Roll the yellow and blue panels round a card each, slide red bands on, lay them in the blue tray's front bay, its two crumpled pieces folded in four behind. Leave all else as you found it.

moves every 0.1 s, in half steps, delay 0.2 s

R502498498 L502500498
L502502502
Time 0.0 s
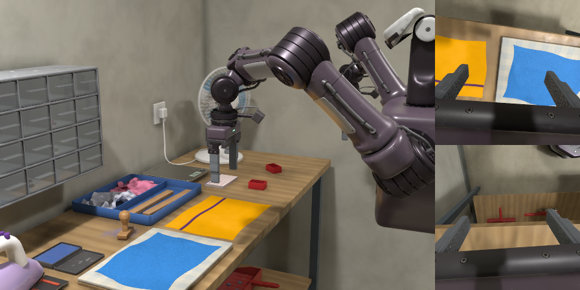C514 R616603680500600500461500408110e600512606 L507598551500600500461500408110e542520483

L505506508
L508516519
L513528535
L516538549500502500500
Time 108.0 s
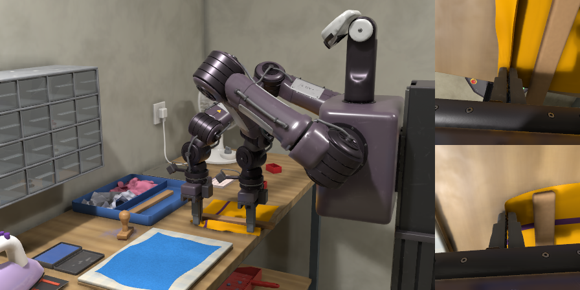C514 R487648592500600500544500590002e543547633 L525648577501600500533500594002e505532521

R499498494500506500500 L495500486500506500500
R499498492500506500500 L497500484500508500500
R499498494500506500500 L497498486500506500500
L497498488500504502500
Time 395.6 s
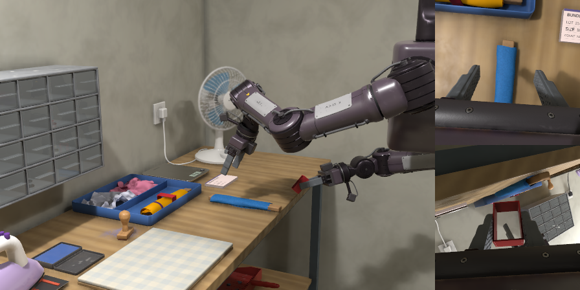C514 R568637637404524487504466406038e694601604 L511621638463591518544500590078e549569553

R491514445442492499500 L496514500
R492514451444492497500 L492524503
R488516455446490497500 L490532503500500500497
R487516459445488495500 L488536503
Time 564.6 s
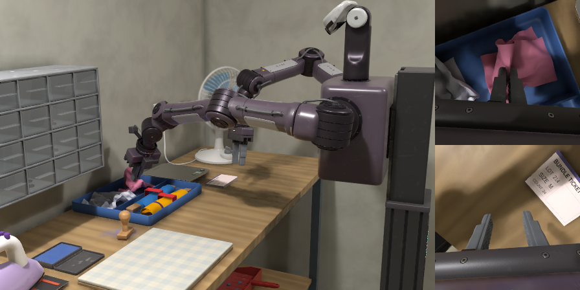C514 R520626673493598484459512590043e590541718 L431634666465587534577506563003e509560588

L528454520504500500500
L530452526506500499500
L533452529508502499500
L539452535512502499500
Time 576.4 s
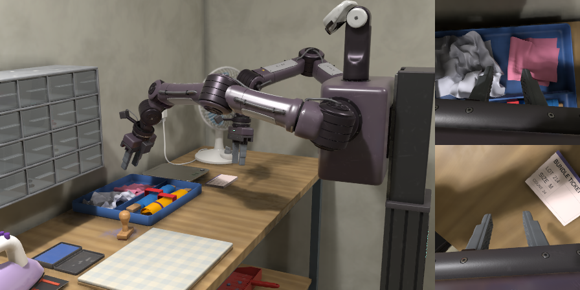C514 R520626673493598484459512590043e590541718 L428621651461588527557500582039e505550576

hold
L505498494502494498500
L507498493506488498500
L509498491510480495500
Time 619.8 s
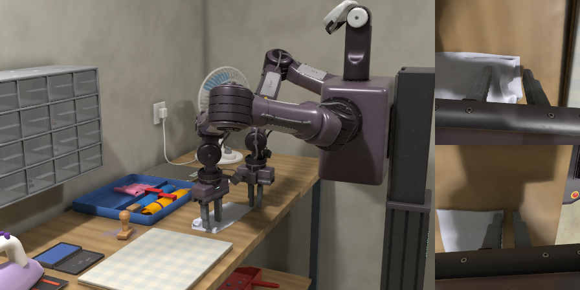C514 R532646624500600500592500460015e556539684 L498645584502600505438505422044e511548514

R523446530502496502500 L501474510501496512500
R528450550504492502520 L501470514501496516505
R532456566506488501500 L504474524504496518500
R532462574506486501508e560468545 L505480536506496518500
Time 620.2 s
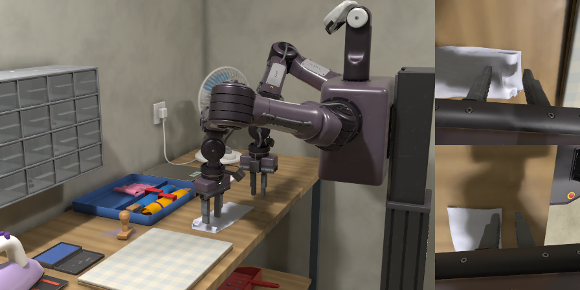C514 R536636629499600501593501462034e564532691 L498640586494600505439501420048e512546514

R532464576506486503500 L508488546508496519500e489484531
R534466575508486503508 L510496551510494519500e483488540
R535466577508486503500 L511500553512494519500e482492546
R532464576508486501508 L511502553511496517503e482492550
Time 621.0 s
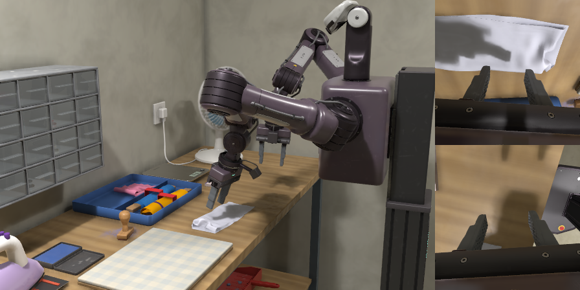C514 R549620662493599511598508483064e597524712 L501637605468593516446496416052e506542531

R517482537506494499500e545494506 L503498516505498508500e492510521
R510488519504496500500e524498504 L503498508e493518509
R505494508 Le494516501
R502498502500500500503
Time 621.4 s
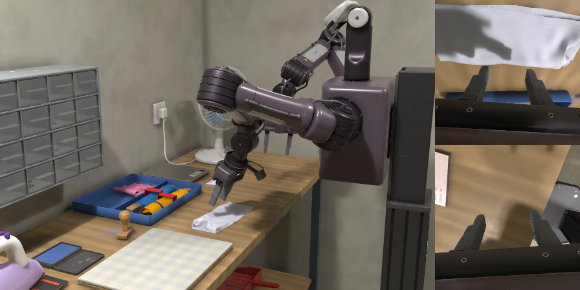C514 R554615673491599513599510490064e608525715 L502637611461590519448495415052e504543536

hold
hold
R502498498
hold
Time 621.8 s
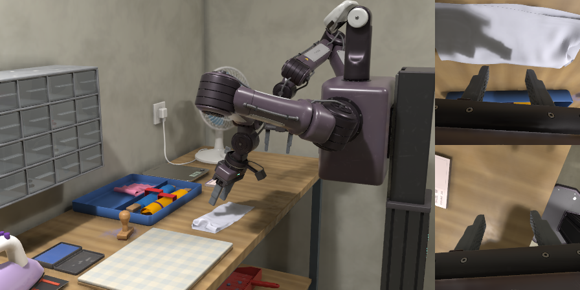C514 R554615674491599513599510491064e609525715 L501638611462590519448495415052e504544536

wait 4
L502500498
R502498496
hold
R502500498
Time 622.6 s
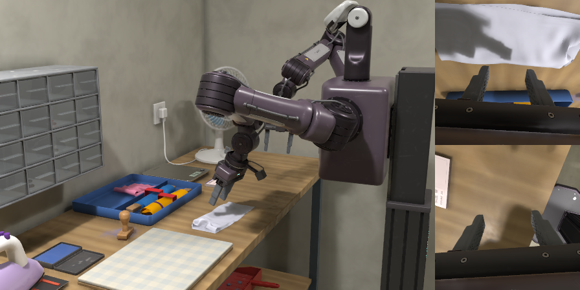C514 R554615673491599514599510491067e608525715 L502638611461590519448495415052e504544535

hold
L502500500
L500508500
L498516500
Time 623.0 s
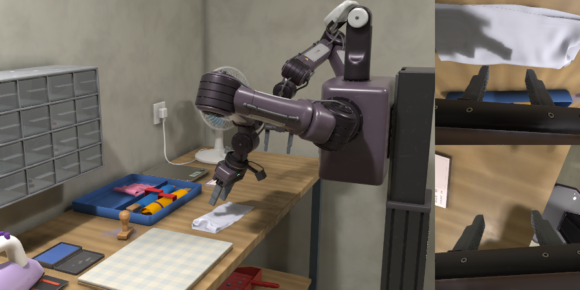C514 R554615673491599514599510491067e608525715 L502638611462590519448495415052e504544536

L496528502
L496536504
L496532502500500502500
L498522502
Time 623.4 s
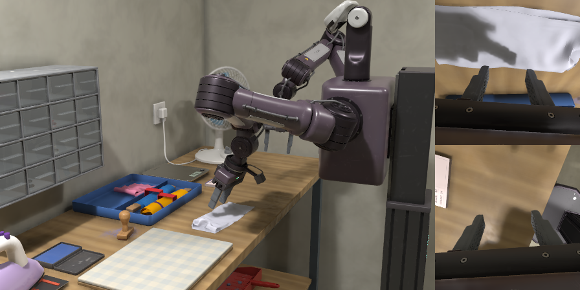C514 R554615673491599514599510491067e608525715 L501643611462590519448495415052e503548537

L500510500
hold
hold
hold
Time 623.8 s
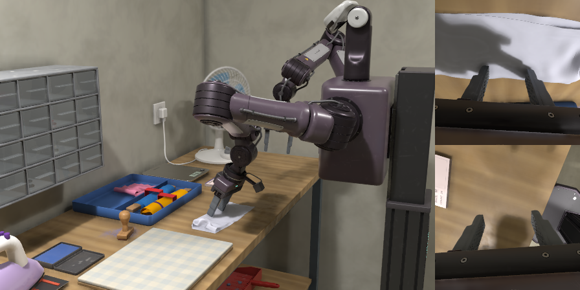C514 R554615673491599514599510491067e608525715 L500647612461590519448495415052e502550538

hold
L502500500
hold
L502502498
hold
L500500498500500500497
L500500500500500500509
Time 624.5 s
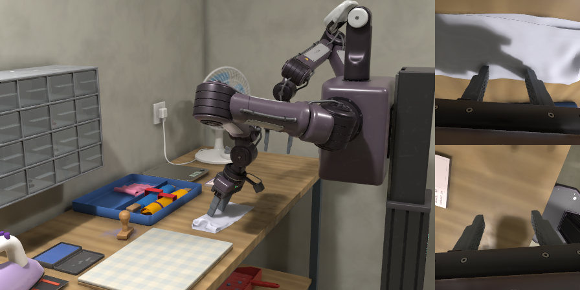C514 R554615673491599514599510491067e608525715 L500647612461590519448495415052e502550538

L502502500
hold
L502502498500500500504
L502502498500500500504
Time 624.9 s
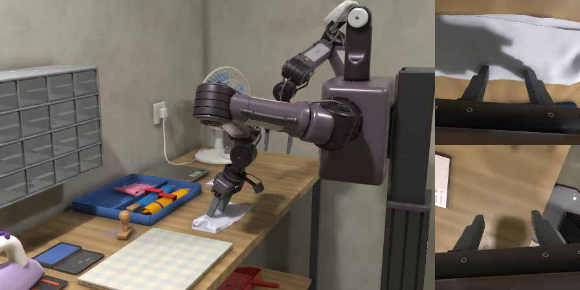C514 R554615673491599514599510491067e608525715 L500647612461590519448495415051e502550538

hold
hold
L502504498
L502504498500500500493
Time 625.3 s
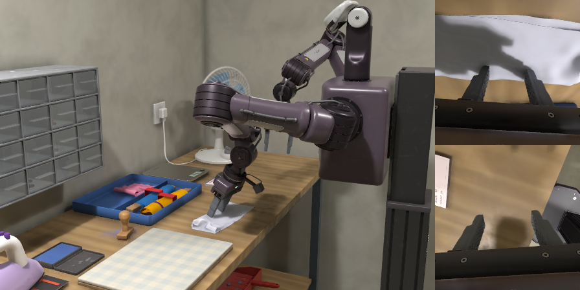C514 R554615673491599514599510491067e608525715 L500647612461590519448496415051e502551538

L502502498
R500498498 L500502498498500500493
hold
L502502498500500500493
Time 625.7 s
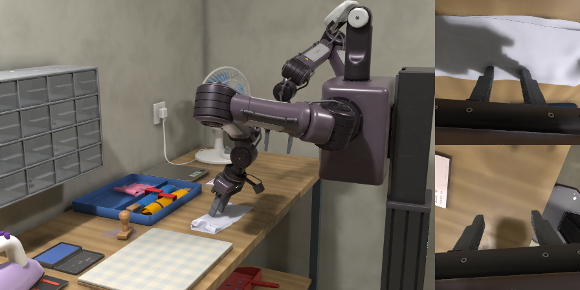C514 R554615673491599514599510491067e608525715 L500648612461590520448496415032e502551538

hold
L502504496498500500493
hold
L500502498498500500493
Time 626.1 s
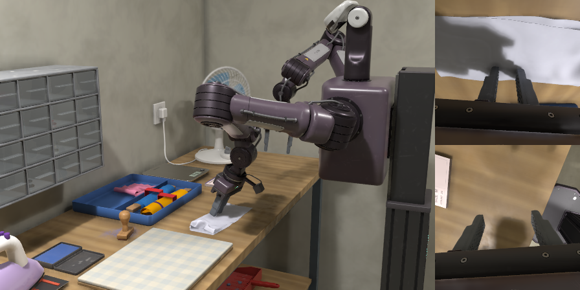C514 R554615673491599514599510491067e608525715 L500648612461590520448496415018e502551538

hold
L500502496500500500497
hold
L502502498500500500497
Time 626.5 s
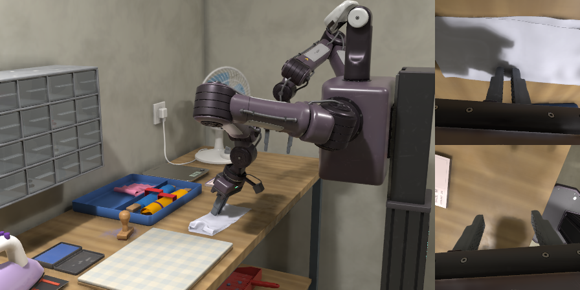C514 R554615673491599514599510491067e608525715 L500648612461590519447495415005e502551538

L502504498
hold
L502502498
hold
hold
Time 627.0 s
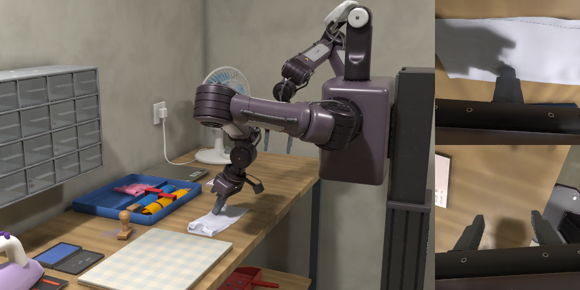C514 R554615673491599514599510491067e608525715 L500648612461590520447496415000e502551538

L502492498500500500507
L503484494500500500530
L501480488502498500500
L496480482504498498540
L490492477506498498540
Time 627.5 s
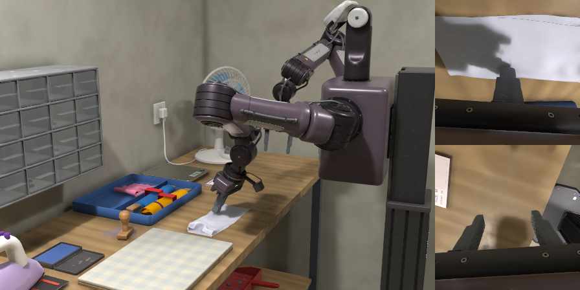C514 R553615673491599514599510491067e608525715 L500645611461590520448496415000e502550535

L486506477506498499540
L489514483502500500531
L495516492
L500510498
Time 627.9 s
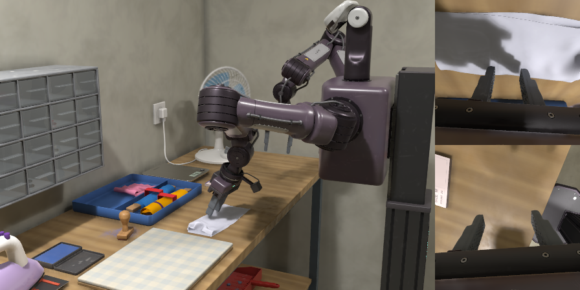C514 R553615673491599514599510491067e608525715 L497646607462590522448500414050e504552527

hold
hold
hold
L502500500
L500502500
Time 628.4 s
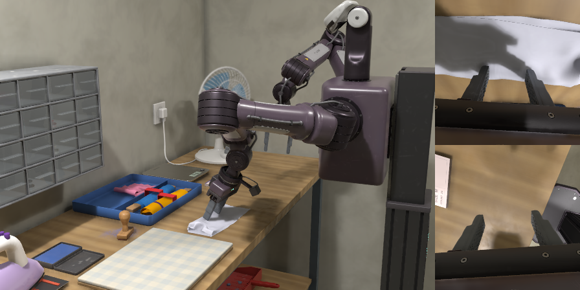C514 R554615673491599514599510491067e608525715 L497647606462590522448499414052e504553527

L500504500
L502506498
hold
L502506498
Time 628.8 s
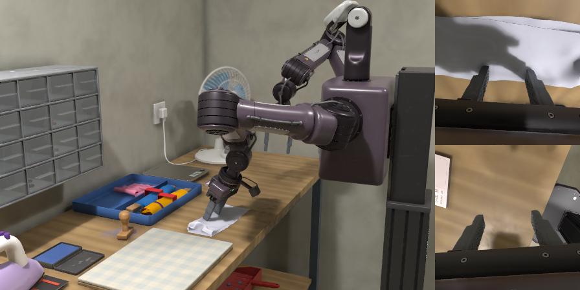C514 R554615673491599514599510491067e608525715 L497648607462590522448499414052e504553527

hold
hold
L502504498500500498493
hold
hold
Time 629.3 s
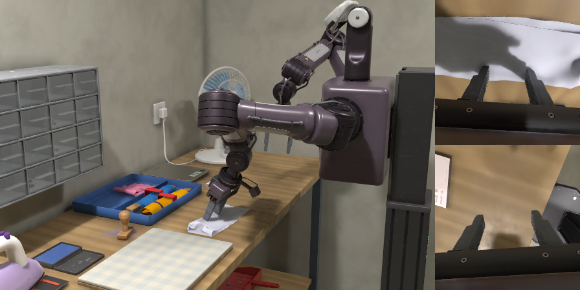C514 R554615673491599514599510491067e608525715 L497648607462590523448500414052e504553526

L502504498498500500504
L502504498498500500504
L502504498500500500493
hold
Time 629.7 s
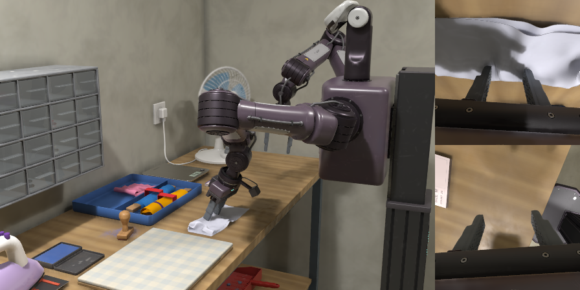C514 R554615673491599514599510491067e608525715 L497648607462590522448500414045e504553526

hold
L504504498498500500504
L504504498498500500493
hold
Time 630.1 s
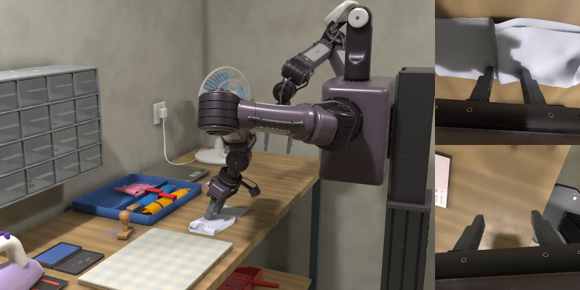C514 R554615673491599514599510491067e608525715 L497648607462590523448500414038e504553526

hold
L502504498500500498504
L502504498500500500493
hold
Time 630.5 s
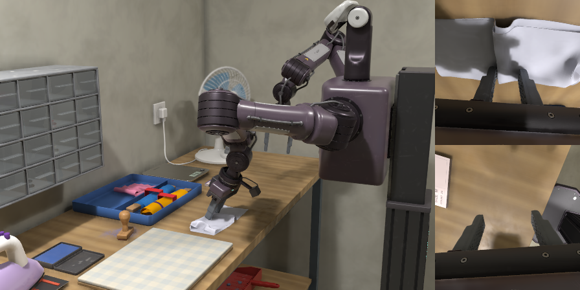C514 R554615673491599514599510491067e608525715 L497648607462590523448500414031e504553526

hold
L502506498
L502506498498500498493
hold
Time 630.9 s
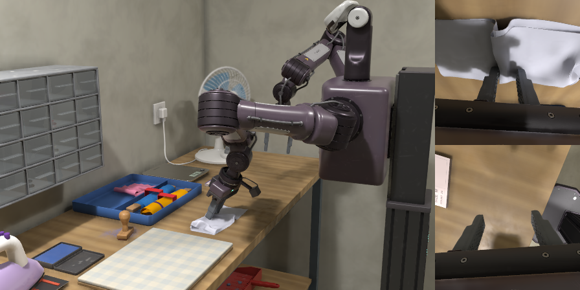C514 R554615673491599514599510491067e608525715 L497648607462590523448500414025e504553526

L502504496500500500493
hold
L502504498500500500496
hold
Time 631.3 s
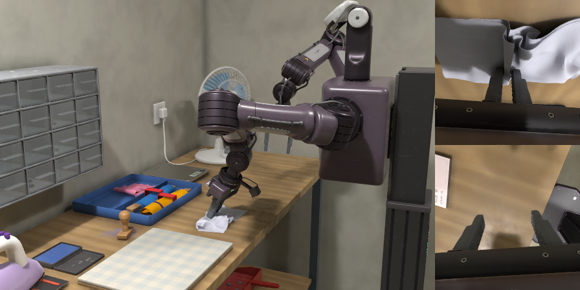C514 R554615673491599514599510491067e608525715 L497648607462590523448500414012e504553526

L502506498498500498497
hold
hold
L502504498500500500500
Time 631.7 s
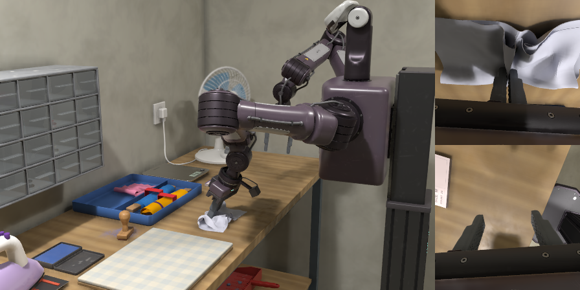C514 R554615673491599514599510491067e608525715 L497648607462590522448500414003e504553526

L502504498500500500497
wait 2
L502504498500500500504
hold
L502496500
L502490498
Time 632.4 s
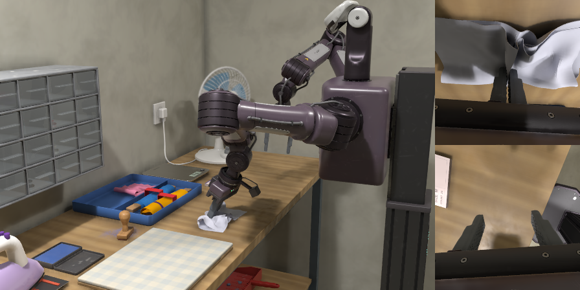C514 R554615673491599514599510491067e608525715 L497648607462590523448500414003e504553526

L502478498
L502462500
L500452500
L500450500
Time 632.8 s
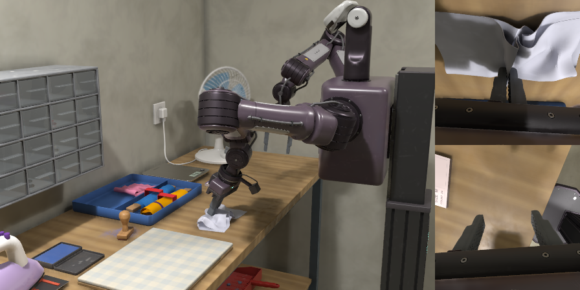C514 R553615673491599514599510491067e608525715 L497643607462590523448500414003e505551525

L500450500
L498450502e510470499
L494452502
L487452507500498500500
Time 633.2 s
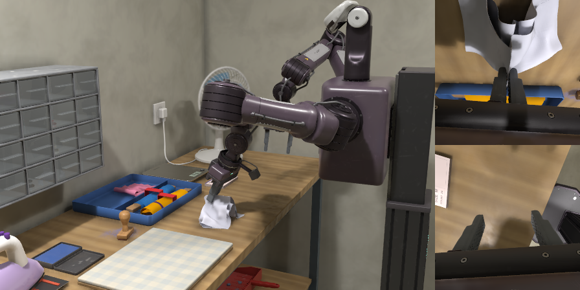C514 R553615673491599514599510491067e608525715 L496632607462590523448500414003e507546523

L481454508500496502500
L479456508
L477456510502498502500
L477456510502498502500
